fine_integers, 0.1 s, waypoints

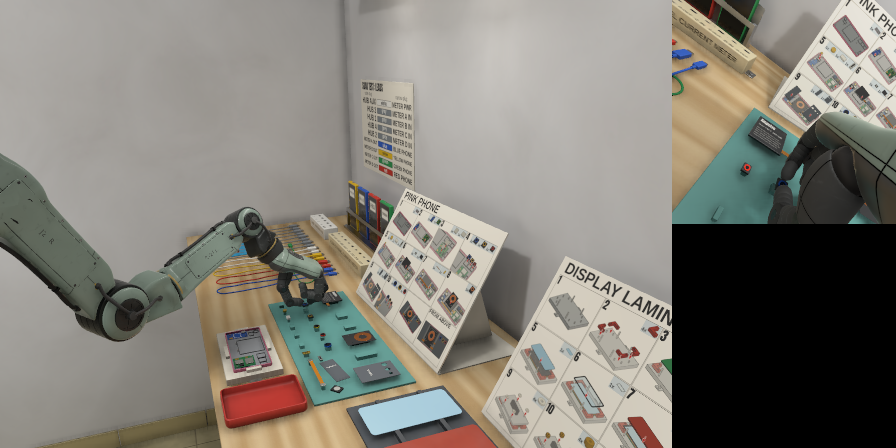R 499 491 25, 3 0 -100, 97 25 3, 1, tips 22 41 129, 24 70 132, 8 52 83, -13 49 74. Camera 619 -724 603, -3 96 -29, 100 1 -5
49918,49080,2458,19143,24672,323,63,2195,4146,12946,2409,6995,13153,791,5243,8312,-1344,4913,7423

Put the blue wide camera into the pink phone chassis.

49939,49124,2660,19047,24752,311,16,2205,4509,12814,2458,6847,13011,785,5236,8305,-1343,4847,7516
